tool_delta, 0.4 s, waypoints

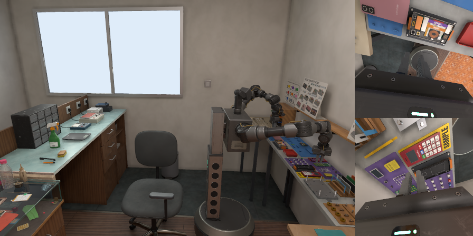R 1023 791 1518, 5 98 17, -95 -1 30, 13. L 933 742 2122, 0 100 0, -6 0 -100, 22. Base. Camera 1754, 0 29 96, 100 0 0

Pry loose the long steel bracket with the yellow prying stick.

R535475509513498570500 L500500500 B500500501
